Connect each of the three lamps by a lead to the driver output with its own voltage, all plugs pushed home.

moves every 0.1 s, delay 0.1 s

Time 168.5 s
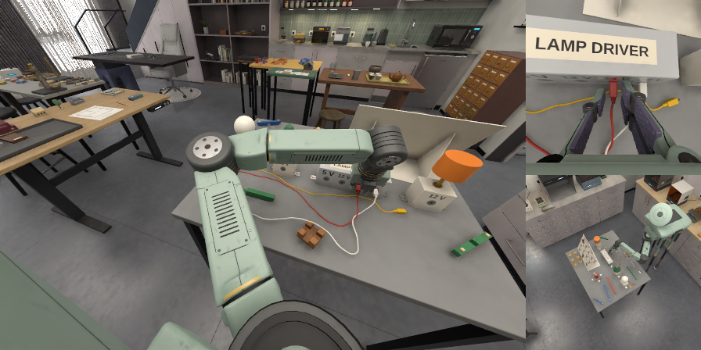C543 R581605351527588538593486467028e474559326

R474486491499489501500
R465488494498485502500
R460491499498481502500
R457494504498480502500
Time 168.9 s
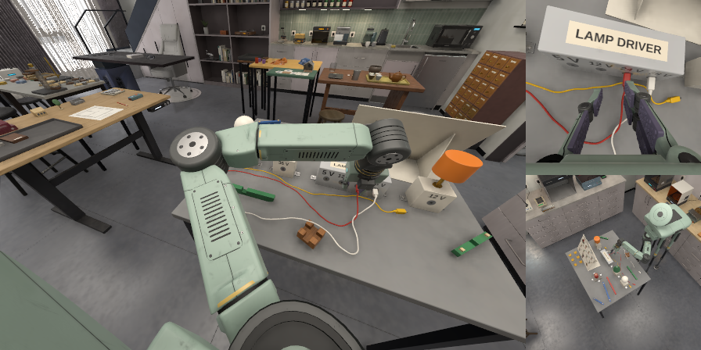C543 R571600347520589541597487481035e468554322

R456496508498480502500
R455497510497479502500
R456497510497479501500
R456498511498479501500
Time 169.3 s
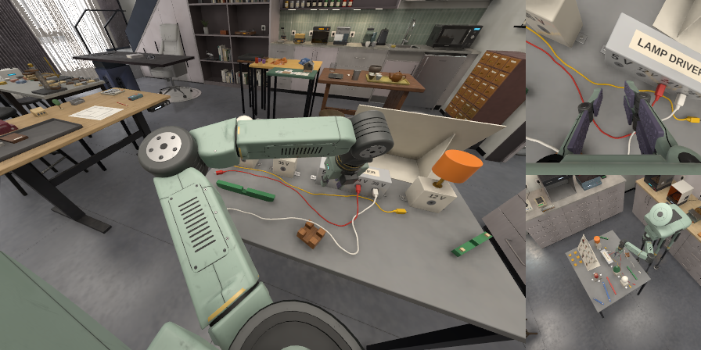C543 R553598350507591542599489509035e459550315

R457498511498480502500
R457498512497480502500e485499487
R456499513497479501500
R457500513497479500500
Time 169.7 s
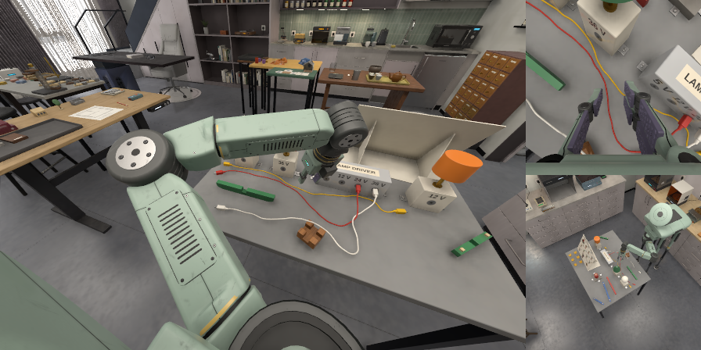C543 R535597354493592539592491538035e452549308

R457500514498479500500
R458499514498480501500
R458499514498480501500
R458500514497479500500
